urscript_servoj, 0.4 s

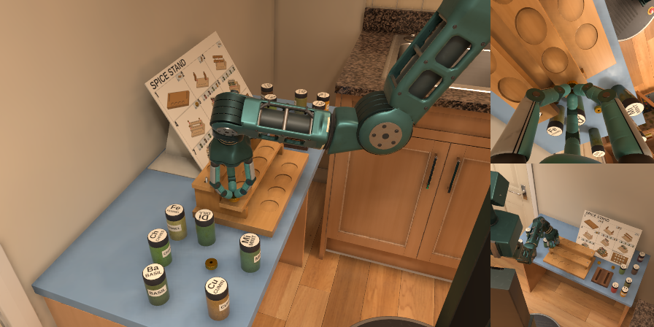R joints 5 20 79 -39 -90 -106, 502 -108 95, 0 -1 -100, -13 99 -1, 7, tips 0 -12 152, 10 6 152, -10 6 153. Torso joints 829. Base. Camera 446 626 680, 3 -82 -57, -100 -2 -3
servoj([0.0868, 0.3535, 1.3863, -0.6848, -1.5634, -1.8514])
rq_move(243)
set_thumb([0.000, -0.012, 0.152])
set_index([0.010, 0.006, 0.152])
set_middle([-0.010, 0.006, 0.153])
set_torso([0.829])
set_base([0.000, 0.000, 0.0000])

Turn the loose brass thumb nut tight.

servoj([0.1391, 0.2439, 1.5525, -0.4659, -1.2710, -2.4027])
set_base([0.000, 0.000, 0.0003])
